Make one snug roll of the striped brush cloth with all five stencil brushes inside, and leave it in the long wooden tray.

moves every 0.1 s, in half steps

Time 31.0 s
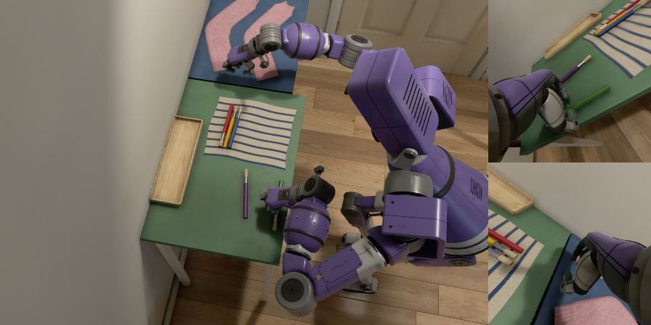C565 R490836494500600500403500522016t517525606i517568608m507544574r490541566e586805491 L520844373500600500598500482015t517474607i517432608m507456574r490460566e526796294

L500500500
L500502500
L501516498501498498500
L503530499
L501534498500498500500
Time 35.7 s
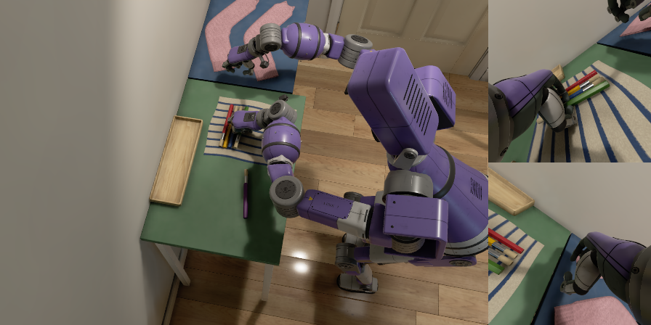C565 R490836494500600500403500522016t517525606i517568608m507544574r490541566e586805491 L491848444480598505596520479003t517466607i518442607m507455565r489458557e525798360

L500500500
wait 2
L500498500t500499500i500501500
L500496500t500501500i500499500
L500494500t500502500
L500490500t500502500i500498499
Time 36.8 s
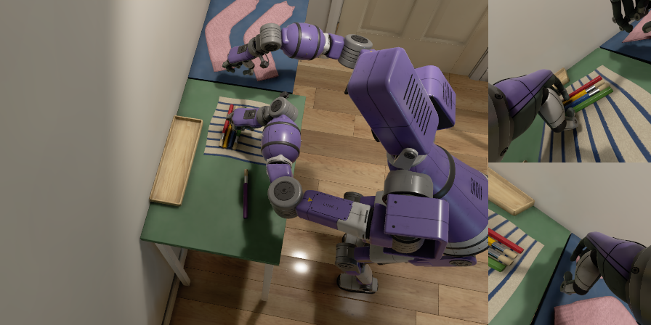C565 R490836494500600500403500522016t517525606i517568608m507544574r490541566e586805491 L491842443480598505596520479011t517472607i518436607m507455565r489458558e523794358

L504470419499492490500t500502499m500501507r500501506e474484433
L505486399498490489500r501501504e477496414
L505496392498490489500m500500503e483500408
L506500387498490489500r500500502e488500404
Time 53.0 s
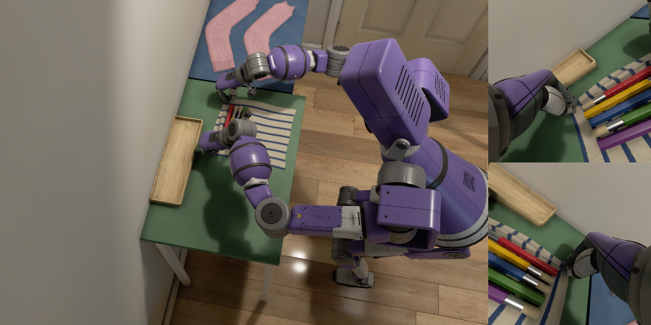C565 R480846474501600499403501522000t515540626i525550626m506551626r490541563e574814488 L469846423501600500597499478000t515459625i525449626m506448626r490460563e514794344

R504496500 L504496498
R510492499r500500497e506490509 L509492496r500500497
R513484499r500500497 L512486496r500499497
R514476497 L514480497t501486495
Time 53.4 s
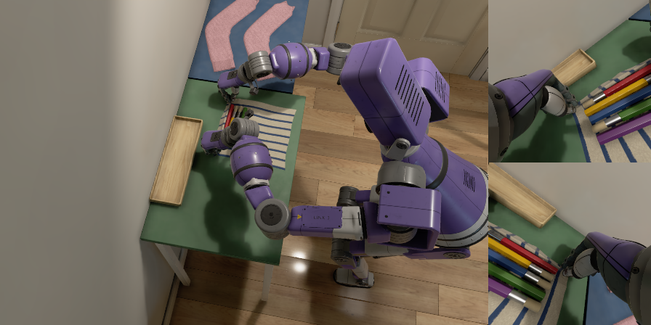C565 R482843473501600499403501522000t515540626i525551626m506551626r490541559e576812490 L471844422501600500597499478000t515459625i525449625m506448626r490459559e514793343

R517476496r500501497 L514476497r500499498
R518476497 L517478496r500499498
R511486498r500501498 L511488498
Rr500501499 Lr500499499
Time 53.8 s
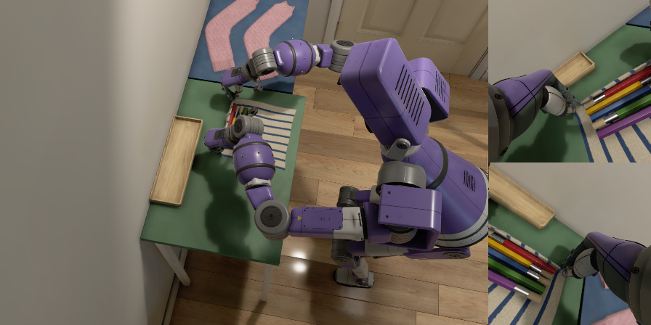C565 R485839473501600499403501522000t515540626i525551626m506551626r490542557e577811491 L474840422501600500597499478000t515459625i525449625m506448626r490458556e514792342

hold
Rr500501499
hold
hold
R511492498 L509492496
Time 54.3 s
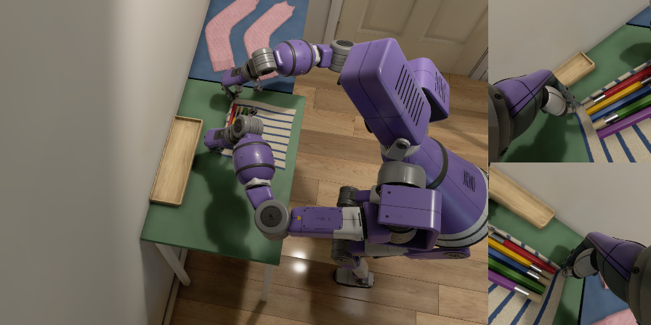C565 R485839473501600499403501522000t515540626i525551626m506551626r490543556e577811491 L473840422501600500597499478000t515459625i525449625m506448626r490457556e514792342

R521486497 L520484494
R527484496 L526482493
R530486493 L529486495
R532492494 L530492493
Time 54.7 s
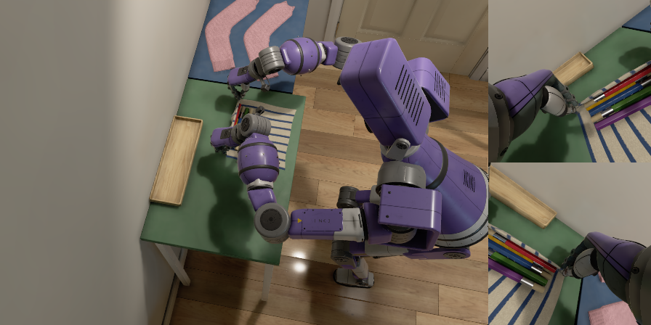C565 R491836471501600499403501522000t515540626i525551626m506551626r490543556e581810494 L480836420501600500597499478000t515459625i525449625m506448626r490457556e513791339

R533496493 L531496492e498492489
R533498493 L533498493
R535500494 L535500494
R535504494 L536506492
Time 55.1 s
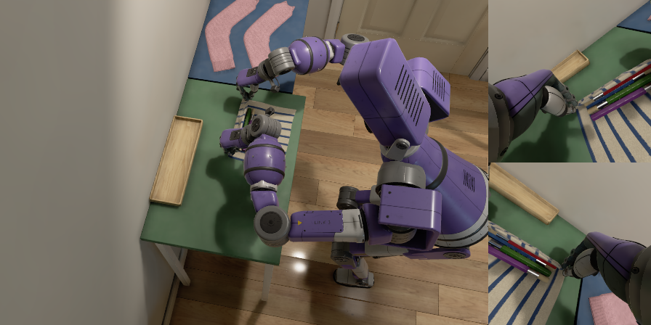C565 R499836470500600499403501522000t515540626i525551626m506551626r490543556e586810496 L487836419500600500597500478000t515459625i525449625m506448626r490457556e513791337

R534508491 L534508491
R534510491 L534510491
R533512493 L533510493
R532512494 L532512494
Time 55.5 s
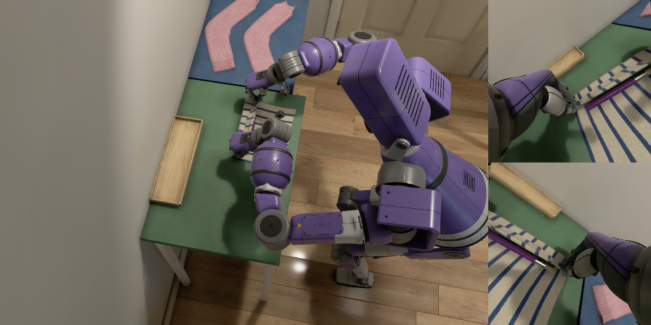C565 R506838468501600499403501522000t515540626i525551626m506551626r490543556e593810498 L494838417501600500597500478000t515459625i525449625m506448626r490457556e514793335

R529514495 L528514494
R525516495 L523516493
R519516496 L519516496
R511514498 L514516497
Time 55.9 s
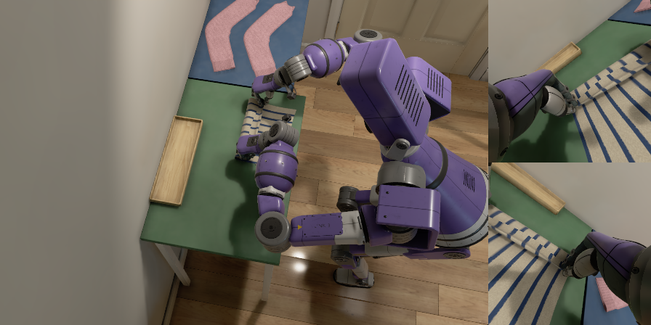C565 R511841467501600499403501522000t515540626i525551626m506551626r490543556e598809500 L499842416501600500597499478000t515459625i525449625m506448626r490457556e514795335

R507514500 L508514498
R504508500 L504508498
hold
R500500500
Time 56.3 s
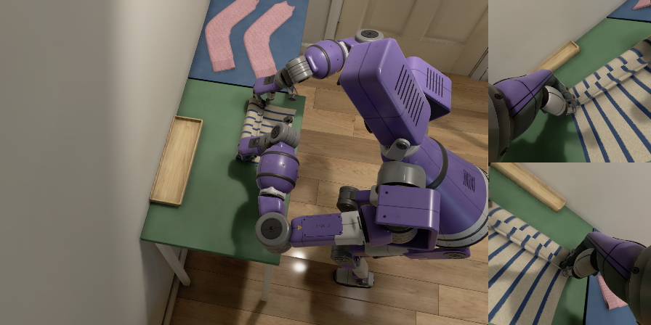C565 R512843467501600499403501522000t515540626i525551626m506551626r490543556e599810500 L500843416501600500597499478000t515459625i525449625m506448626r490457556e515797334

hold
Li497506498m500507497
Rt500509497i498498499m500499498r500499502 Lt501493497i498501499m500501498r500501502
R503500499t500496498i500509500m500509499r500499505 L503498499t500506499i500489501m500491499r500502506
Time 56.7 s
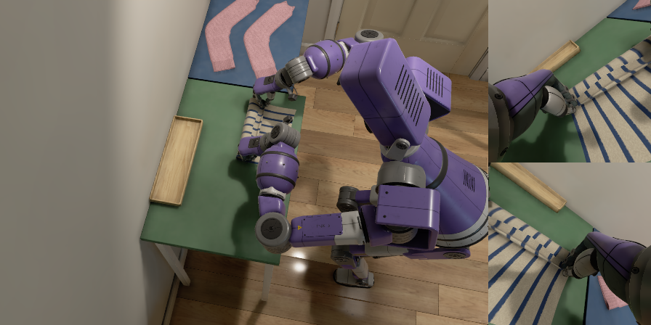C565 R512843467501600499403501522000t515540625i524552626m506552626r490542557e599810500 L500843415501600500597499478000t515459625i524448626m507447625r490458557e515797334

R506496499t500486499i501516500m500516500r500498509 L506496499t500515499i499488499m500485499r500502508e497490501
R510492499t500484499i500517500m500516500r500498508e506488506 L508492498t500517500i500485499m500485500r500502507
R515488495i499511499m500510500r500499505e509484508 L514488497r500500505
R520486494t500495500r500500502 L519486496t500505500i500494500r500500502
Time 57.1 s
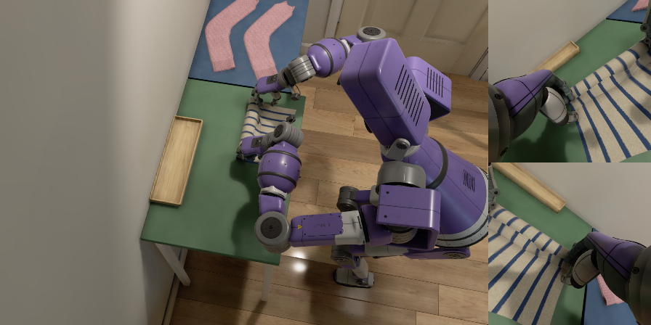C565 R515841466501600499403501522028t515526624i524568625m506568625r490540565e601808501 L503841415501600500597499478028t515475624i524433625m506432625r490460566e514795334

R528490494i499501500r500500501 L528488494
R533494493 L536492492
R543496489 L546498491m500501500
R551498487i500499500 L553500491
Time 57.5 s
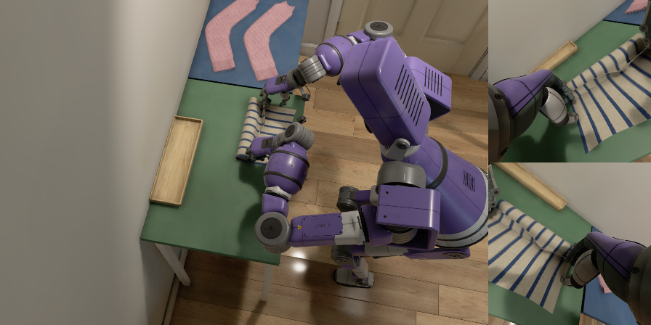C565 R523839464501600499403501522029t515525624i523569626m506569625r490540566e606804503 L511840413501600500597499478029t515475624i524432625m506431625r490460566e514796334

R550502489 L551502490
R543506492 L543506492
R535508494 L535508494e501504510
R525508495 L527508496
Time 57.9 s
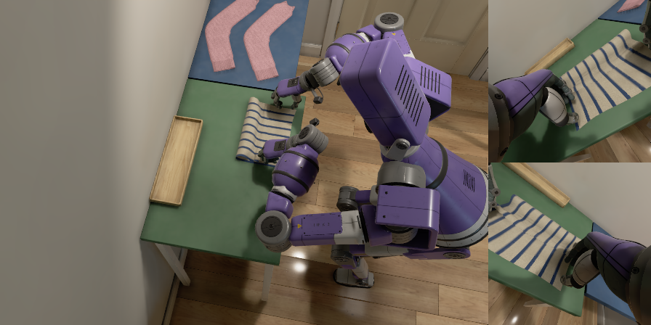C565 R532841462501600499403501522029t515525624i523568626m506569625r490540566e614797505 L520841411500600500597500478028t515475624i524432625m506432625r490460566e515798336

R514504497 L515506495
L504502498
hold
hold
R497512501 L499510502
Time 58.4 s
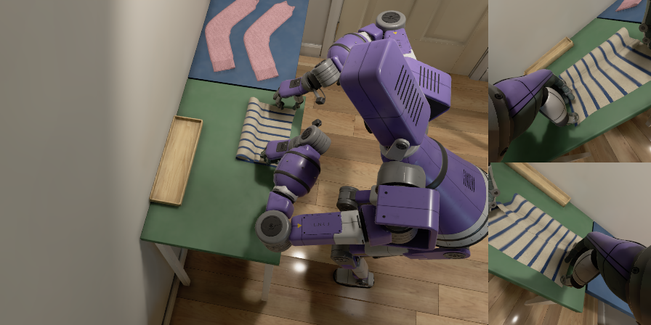C565 R533841462501600499403501522029t515525624i523568626m506569625r490540566e615796506 L521841411501600500597499478028t515475624i524432625m506432625r490460566e515798336

R497524501503500499500 L501522503499498502500
R497528501 L501526503
R499524502 L500524500
R500514500 L500514500
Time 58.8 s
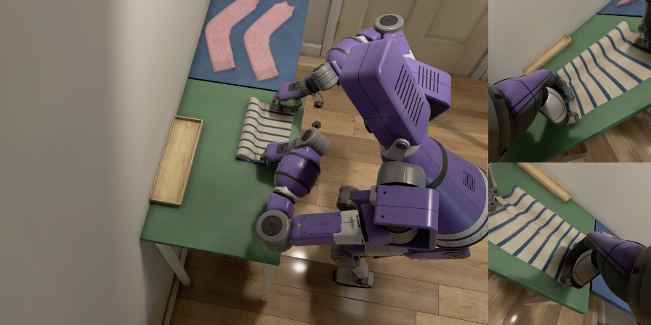C565 R532846462501600500403501522029t515525624i523568625m506569625r490540566e615799505 L521846411500600499598500479028t515475624i524432625m506432625r490460566e516801337

hold
Lt500498500m500501500
Lt501494499i500502500m500503499r500500498
Rt500501500i501501500 Lt501489498i500504499m500505499r500500497
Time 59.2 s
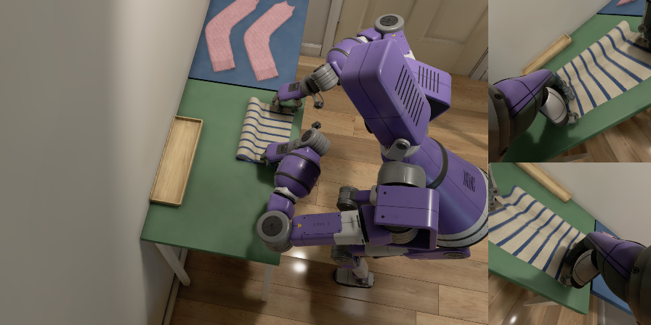C565 R532846462501600501403500522028t515525624i523568625m506569625r490540566e615799505 L521846411500600500598500479026t515474624i524432625m506433625r490460566e516801337

Li500505499
Ri501500500 Lr500500497
R500506500t500505500i500496500m500496500 L498504499t500496500i499503500m500503500r500500497
R496506500 L496504500t500497500i499503500
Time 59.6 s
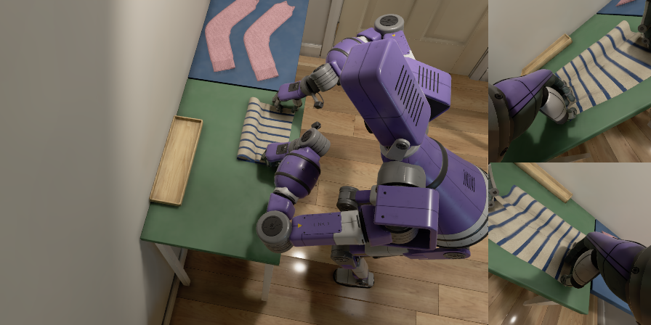C565 R532846462501600501403500522027t515526624i524567625m506568625r490540566e615799505 L521846411500600500598500479012t516464622i523436624m506438624r490460562e516801337

R494506501t500505500i500496500m500496500 L494504501m500503499r500500497
R494506501t500505500i500496500m500496500 L493504500t500497499i500503500m500503499
R493506503i500496500m500496500 L493502500t500497499i500502500r500499497
R492506502t500505500i500496500m500496500 L493502500i500502500m500502500
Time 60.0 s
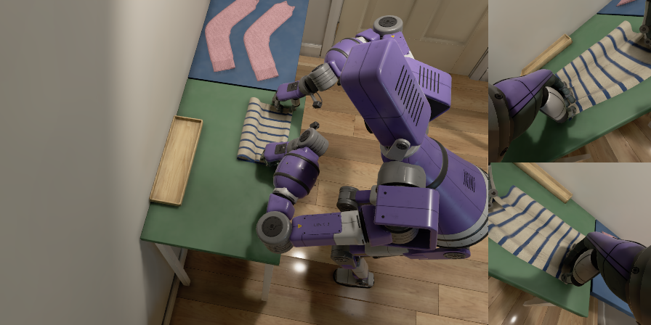C565 R531846462501600500403501522018t515530625i524562625m506563625r490540566e614800505 L520847412500600500598500478005t516461622i523441624m506441623r490459558e516801336

R492506502t500506499i500496500m500496500 L493502500r500499498
R494506501t500506499i500496500m500496500 L492502502t500498500m500502500r500499499
R494506501t500506499i500496500m500495500 L492502502i500500501
R494506501t500504500i500496500m500495500 L494502501t500498500r499499499
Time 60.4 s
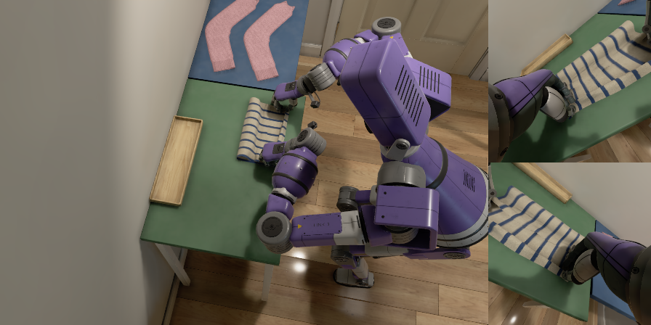C565 R529846463501600500403501522007t515535624i524556625m506557625r490540566e613801504 L518847412500600500598500479001t516459621i522444623m506443623r490458557e516801336

R496504502t500503500i500496500m500496500 L497502501t500498500i500500501m500501500
Rt500503500i500496500m500495500 L497502501m500502500r500499499
Rt500504500i500496500m500495500 Lt500497499i501500500
R500504500t500504500i500496500m500495500 Li500501500m500502500
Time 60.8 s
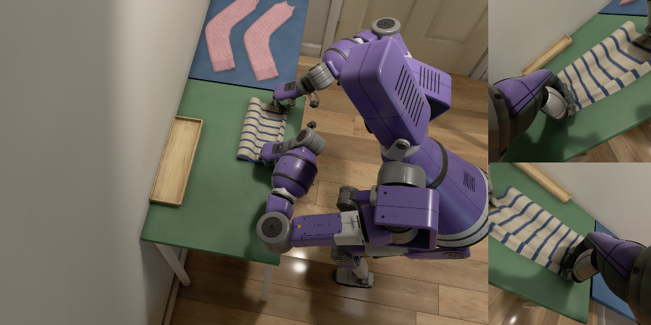C565 R529846463501600500403501522000t515538624i524552625m506551625r490540566e612802504 L518847412500600500598500479000t516458622i523445623m506445623r490457555e516801336

Rt500504500i500496500m500495500 L500500500
R500502500t500505500i500496499 Li500501500
R500500500t500506500 L500498500
R500500500t500507499 L500496500
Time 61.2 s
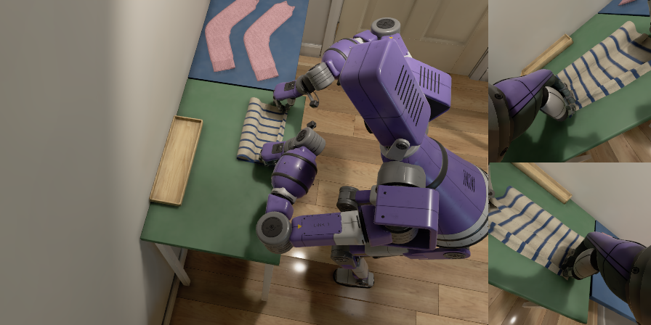C565 R529846463501600500403501522000t515540625i524548625m507549626r490540566e612802504 L518846412500600500598500479000t516458621i523445624m506446623r490457555e516801336

R500496500i499500500 L499494502m500501500
R498492499t501508497i499498500m499495498r500500499 L499490502
R494480501t501512495i498496498m499493496r500500497 L496480500
R492468502t501514495i498494498m499492496 L493470500t500497500e494476501
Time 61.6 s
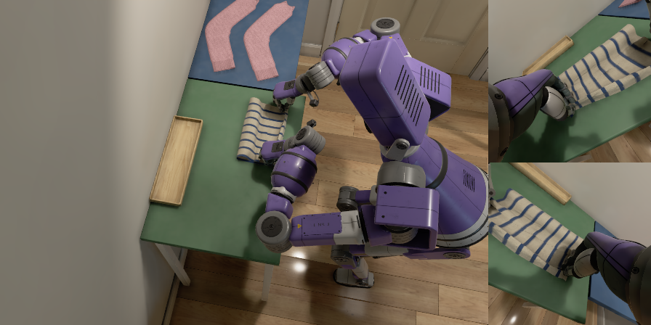C565 R528844463501600500403501522000t515541625i524548625m507549626r490540565e612801504 L517844412500600499598500478000t516458621i523445624m506446624r490457555e515799336

R489460502t501514495i498495498r500500497 L486460503
R481454504r500500497 L480454506i500502500m499502500
R483468504 L485466505t500496499
R493486500t500502499i500502500m499502499r500500497 Li499503499m500503499
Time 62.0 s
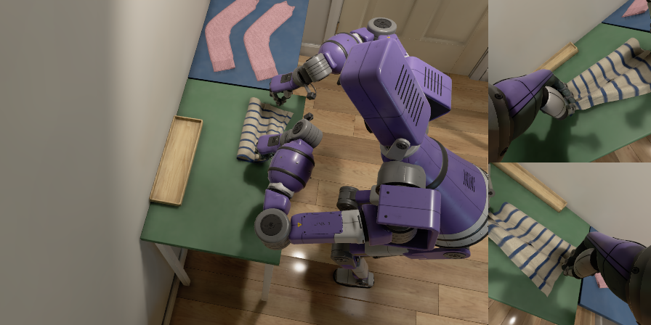C565 R525836464501600500403501522000t515541625i524548625m507548626r490540561e608801504 L514835413500600499598500478000t516457622i523444624m506446624r490457555e514794336

Rr500501500 Lt500495498i499504499m500503499
Rt500503499r500500503 L498500499
Rt501505499i500499500m500498499
Rt501506499i499498500r500500501
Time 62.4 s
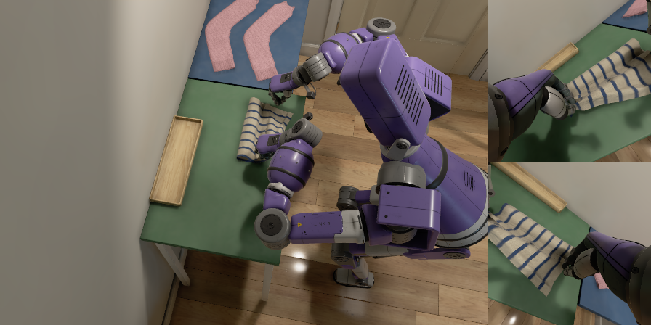C565 R525835464501600500403501522000t515542625i524551625m506551626r490540563e607801504 L514835413500600499598500479000t516458622i523445625m506447624r490457555e514794336

hold
Rt500503499i499498499m500498499
Rt500502499i500499499m500499499r500500501
Rt500502499r500500502
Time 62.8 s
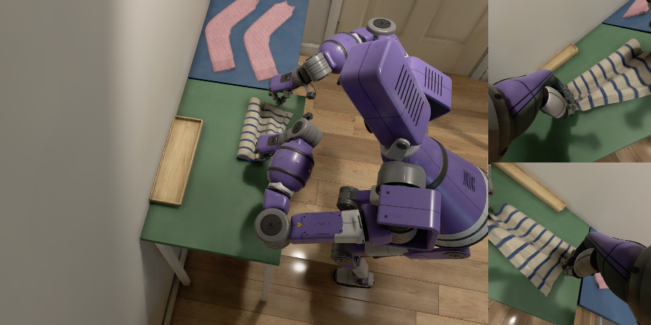C565 R525835464501600500403501522000t515542625i523550625m507551626r490541562e607801504 L514835413500600499598500479000t516458622i523445625m506447624r490457555e514794336

hold
Rt501504499i500501500r500500502
Rr500500501
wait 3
Rt500504498
hold
Ri501501500
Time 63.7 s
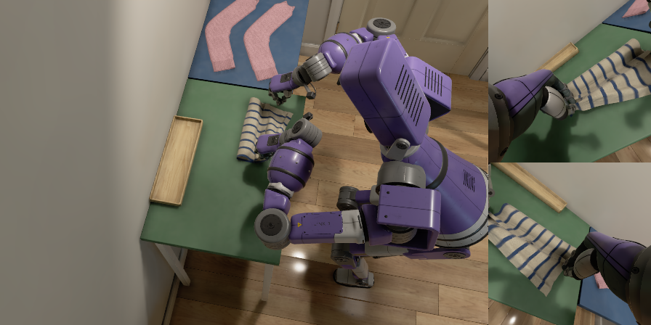C565 R525835464501600500403501522000t514541624i523548625m507551625r490541565e607801504 L514835413500600499598500479000t516458622i523445625m506447624r490457555e514794336

Rm499498499r500500499
Rt501505499
hold
Rt500504499r500500499
Rm500499500
hold
Rr500500501
Rt500503499i500502501
hold
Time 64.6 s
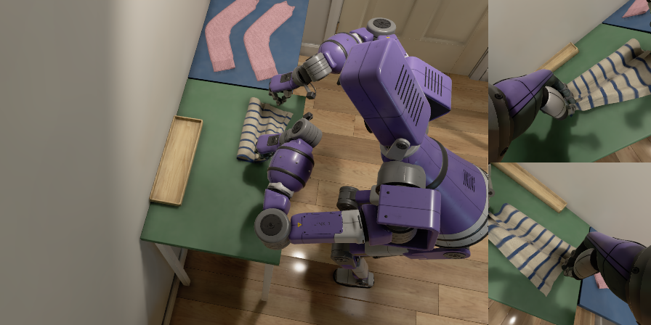C565 R525835464501600500403501522000t514541625i524548625m506550625r490541564e607801504 L514835413500600499598500479000t516458622i523445625m506447624r490457555e514794336

hold
Rt500504499
Ri500500499r500500499
hold
hold
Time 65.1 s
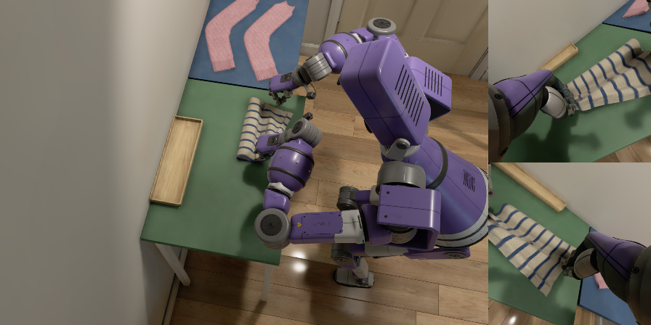C565 R525835464501600500403501522000t514541625i523548625m506550626r490541564e607801504 L514835413500600499598500479000t516458622i523445625m506447624r490457555e514794336

hold
hold
hold
Rt500503499r500500501
hold
hold
hold
hold
hold
hold
hold
hold
hold
hold
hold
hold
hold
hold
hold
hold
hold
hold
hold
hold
Ri501502500
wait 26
Ri500502500
hold
hold
hold
Rt501504499
hold
hold
hold
hold
hold
hold
hold
hold
Ri501502500
hold
hold
Rt500503498
hold
Rt500503499
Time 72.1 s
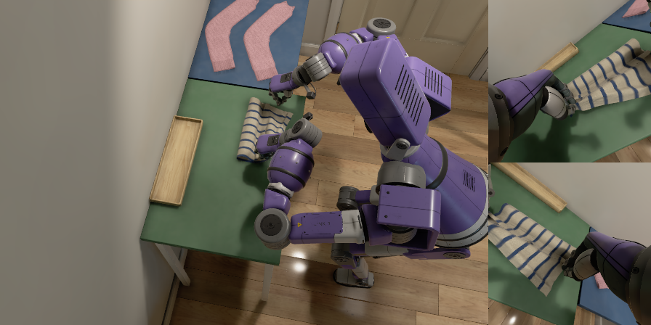C565 R525835464501600500403501522000t514541624i524548625m506550625r490541564e607801504 L514835413500600499598500479000t516458622i523445625m506447624r490457555e514794336

Rt500505499m500498499r500500499
Ri501504501
R502502497t500500499i502508502m500503500
R507504493500504500500t500490500i502514501m500512500r500500501
R509506489500506500500t500484500i501519501m500515501r500500503
R511508486499508502500t500485500i500516500m500515500
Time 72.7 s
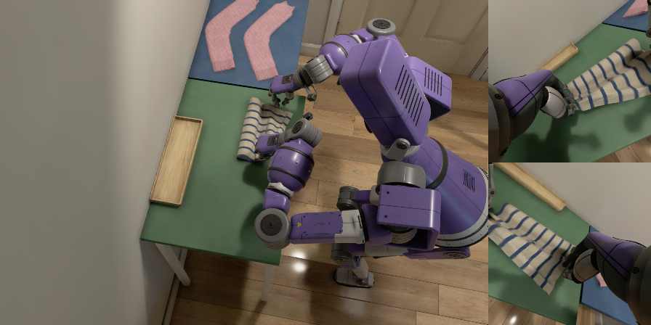C565 R526836462501600500403501525011t514533624i525559626m506560625r490541565e607802504 L514835413500600499598500479000t516458622i523445625m506447624r490457555e514794336

R511512486500510500500i499510499
R511516486500510500500
R508520491500510500500t501499500
R506522494500508500500
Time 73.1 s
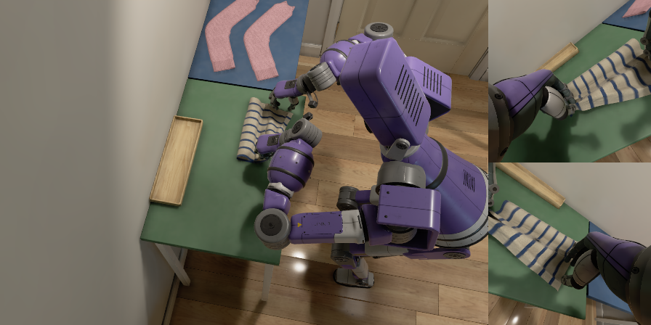C565 R529839460501600500405501532029t514525624i524569625m506568625r490541566e607806503 L514835413500600499598500479000t516458622i523445625m506447624r490457555e514794336

R505520496500508500500t501501500i500499500
R501518498500508500500e497506498
R500514500500506500500
R500514500500504500500
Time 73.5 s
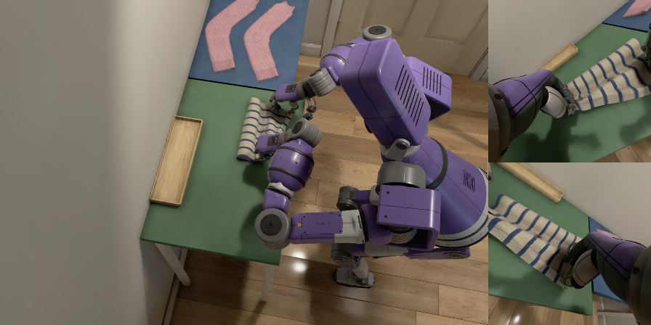C565 R529843459501600500407500537028t515525624i524568625m506568625r490541566e606807502 L514835413500600499598500479000t516458622i523445625m506447624r490457555e514794336

R500518500
R500520500
R501514498
hold
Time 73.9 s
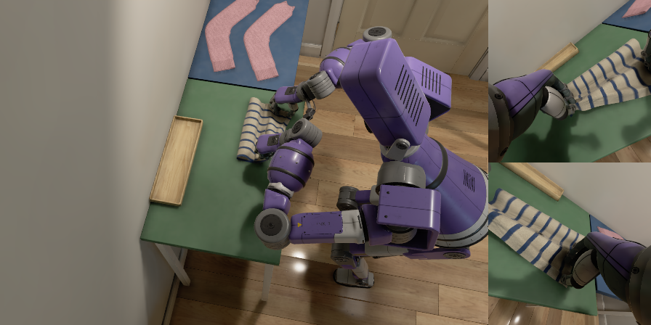C565 R529846459500600500407500538027t515526624i524567625m506568625r490541566e607808501 L514835413500600499598500479000t516458622i523445625m506447624r490457555e514794336

Ri500501500
hold
Rt500501500i500498500m500498500
R499506502t500503500i500496500m500496500
R496506502m500496500
R493506503t500503500i500496500m500496500
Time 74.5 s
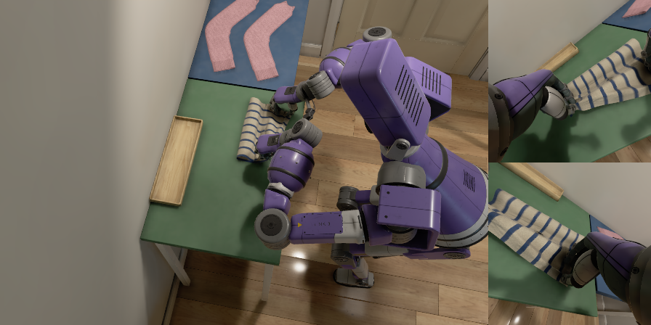C565 R529846459500600500407500538023t515527624i524565625m506565625r490541566e607809501 L514835413500600500598500479000t516458622i523445625m506447624r490457555e514794336

R493506503t500503500i500496500m500496500
R495504504i500496500m500496500
R495504504t500504500i500496500m500496500
R493506503i500496500m500496500
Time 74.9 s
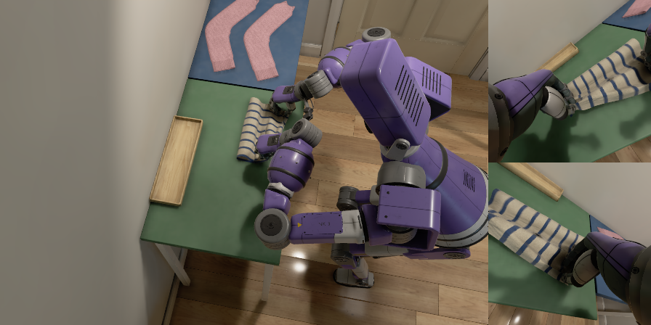C565 R527846460500600500407500538014t515530624i524559625m506559625r490541566e606809501 L514835413500600499598500479000t516458622i523445625m506447624r490457555e514794336

R493506503t500504500i500496500m500496500
R493506503t501504500i500496500m500496500
R493506503t501504500i500496500m500496500
Rt501505500i500496500m500496500
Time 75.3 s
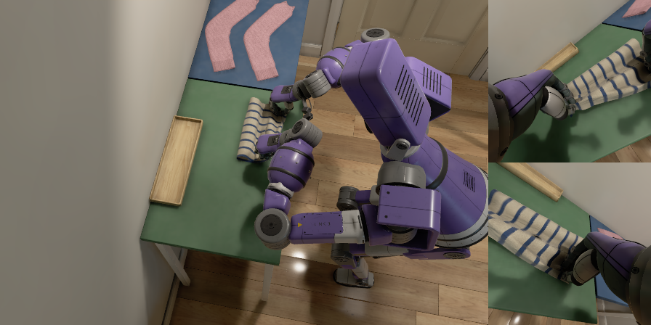C565 R526846460501600500407501538007t515532624i524554625m506555625r490541566e605809501 L514835413500600500598500479000t516458622i523445625m506447624r490457555e514794336

Ri500496500m500496500
Rt500505500i500496500m500496500
R499504502t500505500i500496500m500496500
Rt500505500i500496499m500496500
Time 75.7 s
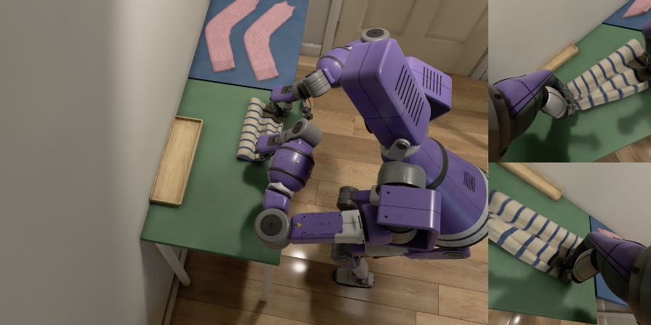C565 R526846460501600500407501538000t515536625i524550626m506550625r490541566e605809501 L514835413500600500598500479000t516458622i523445625m506447624r490457555e514794336

R500502500t500506500m500496500
R502502501t500504499i499499499m500499499
R502498501t501509497i499497499m500497498r500500499
R502490501500496500500t501513495i498494498m500494496r500500497
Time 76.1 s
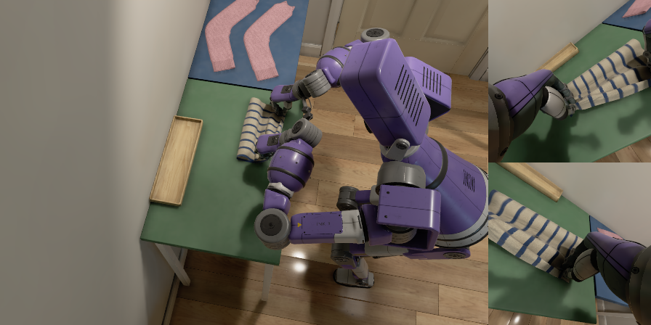C565 R526846460501600500407501537000t515538625i524549625m506550625r490541566e605809501 L514835413500600499598500479000t516458622i523445625m506447624r490457555e514794336

R499478502500492500500t502514495i498493498
R497466508500486500500m499493497r500500497
R496458514500482500500r500500497
R495462516500482500500
